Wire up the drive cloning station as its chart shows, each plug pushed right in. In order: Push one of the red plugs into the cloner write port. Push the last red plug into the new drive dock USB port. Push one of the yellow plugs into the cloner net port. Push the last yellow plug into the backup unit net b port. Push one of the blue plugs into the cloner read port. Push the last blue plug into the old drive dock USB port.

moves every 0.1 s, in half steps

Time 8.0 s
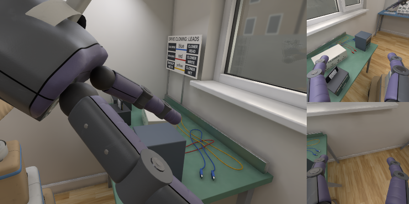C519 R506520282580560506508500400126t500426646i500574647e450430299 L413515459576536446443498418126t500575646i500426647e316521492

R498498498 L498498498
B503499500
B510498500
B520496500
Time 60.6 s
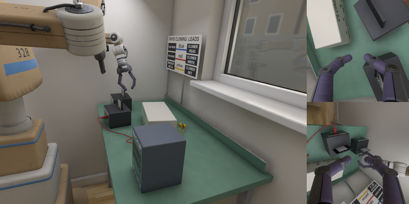C519 R441529451489572568466433566028t500477646i500522647e459494355 L464567512527592471404527497025t500521646i500480646e392496530

R490494483496502502500e499478488 L464488560488452525500e498468502
R491494485496500502500e499480490 L466490547492458521500e500476502
R491496489 L471494537494466517500e500484498
R493496491498498500500 L477496528495474513500e502490496
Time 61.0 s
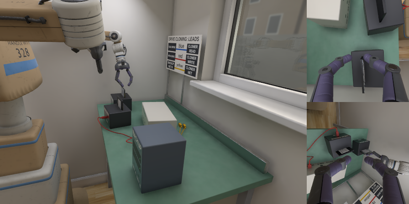C519 R439528449488574567468434568028t500477646i500522647e459490352 L457565524521593471407510465025t500521646i500480646e390491533

R495498490498498498500 L482498520497480508500e500496498
R495496492 L483498516499482508500e504494498
R495496494 L485498511499486506500
R495496494498500500500 L489496509500490504500
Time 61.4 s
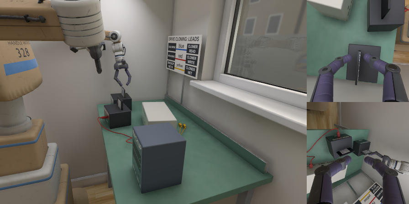C519 R439528447488574566467435568028t500477646i500522647e459489352 L454565528520594472412504452025t500521646i500480646e389490534

L492498503500494502500
R498498498 L494498499
hold
hold
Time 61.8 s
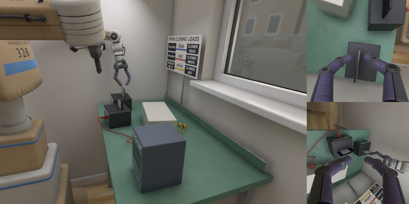C519 R439528447488575565467435569028t500477646i500522647e459489352 L454565529520594472413503450025t500521646i500480646e389490534

hold
hold
L495496494
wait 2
B500500499
B503499494
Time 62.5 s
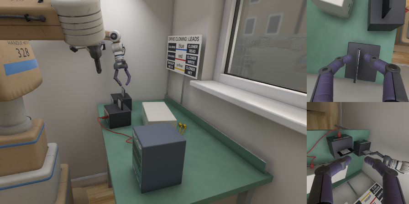C519 R439528447488575565467435569028t500477646i500522647e459489352 L454565529519594472413503450025t500521646i500480646e389490534

B509495485
L497498494 B516491474
B523488463
B529485453
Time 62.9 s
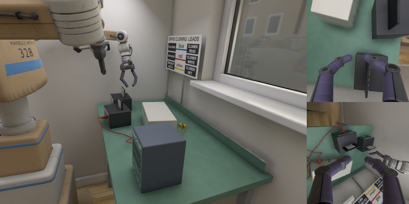C519 R446528442492575566471435571028t500477646i500522647e461489343 L465565522518594471411503455025t500521646i500480646e405490530

L498498498 B533482446
L496496498500498500500 B536479440
L496496496 B539477436
B540477433
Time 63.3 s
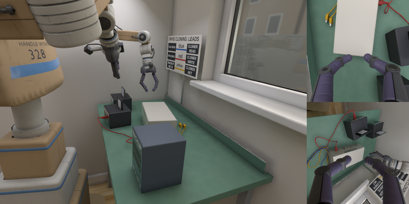C519 R468528420504575566485435575028t500477646i500522647e464489323 L502565496512594468404503472025t500521646i500480646e440490517

B539478435
B538478438
B535480443
B532482447
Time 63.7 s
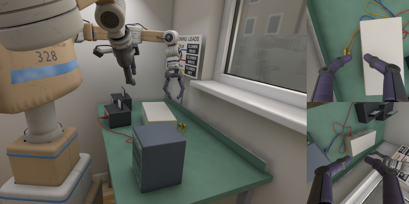C519 R485528396516575564499435576028t500477646i500522647e463489301 L533565464506594467401503490025t500521646i500480646e475490497

B527485456
B521488465
B514492476
B508496488
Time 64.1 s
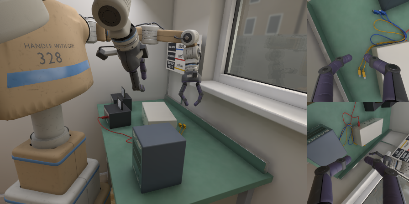C519 R492528380523575562507435576028t500477646i500522647e460489289 L547565442502594467400503501025t500521646i500480646e494490482

hold
hold
hold
hold
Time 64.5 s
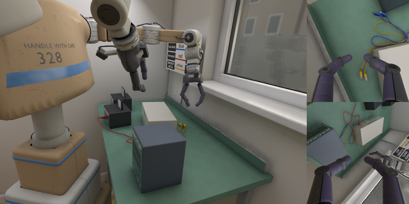C519 R493528379524575562507435576028t500477646i500522647e460489288 L548565442502594466400503502025t500521646i500480646e495490480

hold
hold
hold
L495506515498498500500
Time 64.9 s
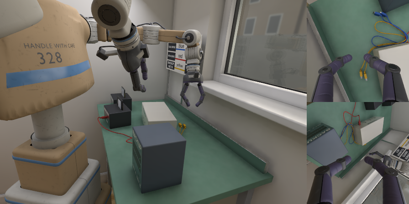C519 R493528379524575562507435576028t500477646i500522647e460489288 L548565441502594466400503502025t500521646i500480646e495490480

L497518530494494501500e496510518
L496528547490492501500
L496534559488490501500
L491542575488486501500
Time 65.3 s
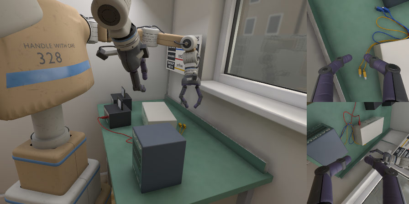C519 R493528379524575562507435576028t500477646i500522647e460489288 L548571450503592461400502496025t500521646i500480646e493494487

L486550588488486501500
L481552594490486501500
L477552595492488499500
L474550585492492499500
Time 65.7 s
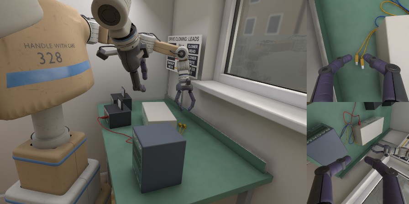C519 R493528380524575562507435576028t500477646i500522647e460489288 L545583470507589454401501486025t500521646i500480646e488501497

L475550571494494499500
L478546544496496498500
L480542524e496528496
L486534505e499524490
